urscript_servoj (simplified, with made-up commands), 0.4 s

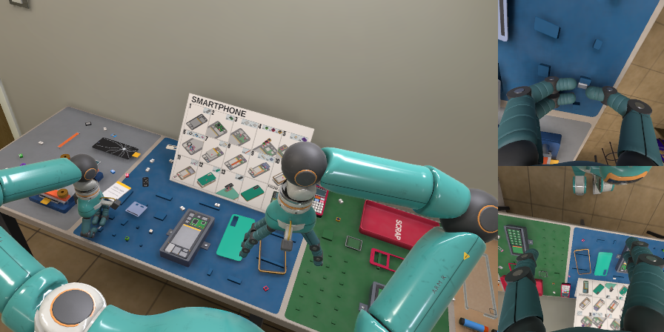R joints 149 68 -67 125 137 -98 6, 287 -103 279, 0 0 -100, 0 100 0, 126, tips 0 -75 146, 12 74 147, -12 74 147. L joints 110 97 -95 105 99 -72 30, 473 415 -1, -1 1 -100, -100 -1 1, 12, tips 0 15 129, 12 -14 130, -12 -14 130. Torso joints 377. Base. Camera -171 -46 881, 76 5 -65, 14 -99 9
right: servoj([2.6027, 1.1917, -1.1751, 2.1780, 2.3861, -1.7032, 0.1062])
right: rq_move(0)
right: set_thumb([0.000, -0.075, 0.146])
right: set_index([0.012, 0.074, 0.147])
right: set_middle([-0.012, 0.074, 0.147])
left: servoj([1.9147, 1.6919, -1.6609, 1.8240, 1.7323, -1.2624, 0.5251])
left: rq_move(231)
left: set_thumb([0.000, 0.015, 0.129])
left: set_index([0.012, -0.014, 0.130])
left: set_middle([-0.012, -0.014, 0.130])
set_torso([0.377])
set_base([0.000, 0.000, 0.0000])

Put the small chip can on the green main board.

left: servoj([1.9175, 1.6952, -1.6585, 1.8268, 1.7342, -1.2684, 0.5255])
left: rq_move(245)
left: set_thumb([0.000, 0.014, 0.130])
left: set_index([0.012, -0.013, 0.130])
left: set_middle([-0.012, -0.007, 0.130])
